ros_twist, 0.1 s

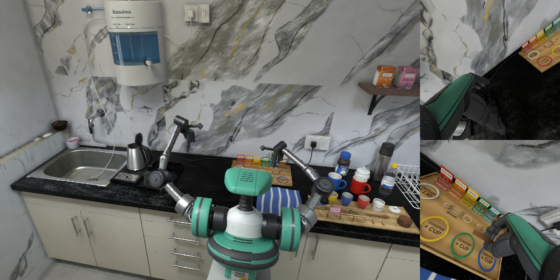R 671 -152 110, -1 0 -100, 100 -1 -1, 7, tips 15 36 124, 24 58 125, 6 59 125, -10 42 57, -22 42 52. L 490 365 308, 0 0 -100, -100 0 0, 96, tips 15 12 123, 21 -106 124, 4 -106 125, -13 -107 122, -28 -104 102. Base. Camera -796 -23 1010, 88 18 -45, 20 -98 -1

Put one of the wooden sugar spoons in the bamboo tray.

right_twist: {linear: {x: 0.119, y: 0.198, z: -0.005}, angular: {x: 0.00, y: 0.00, z: 0.00}}
right_gripper: {position: 0.000}
right_thumb: {thumb_x: 0.000, thumb_y: 0.000, thumb_z: 0.000}
right_index: {index_x: 0.000, index_y: 0.000, index_z: 0.000}
right_middle: {middle_x: 0.000, middle_y: 0.000, middle_z: 0.000}
right_ring: {ring_x: 0.000, ring_y: 0.000, ring_z: 0.000}
right_little: {little_x: 0.000, little_y: 0.000, little_z: 0.000}
left_twist: {linear: {x: 0.000, y: 0.000, z: 0.000}, angular: {x: 0.00, y: 0.00, z: 0.00}}
left_gripper: {position: 0.096}
left_thumb: {thumb_x: 0.000, thumb_y: 0.000, thumb_z: 0.000}
left_index: {index_x: 0.000, index_y: 0.000, index_z: 0.000}
left_middle: {middle_x: 0.000, middle_y: 0.000, middle_z: 0.000}
left_ring: {ring_x: 0.000, ring_y: 0.000, ring_z: 0.000}
left_little: {little_x: 0.000, little_y: 0.000, little_z: 0.000}
cmd_vel: {linear: {x: 0.000, y: 0.000}, angular: {z: 0.00}}
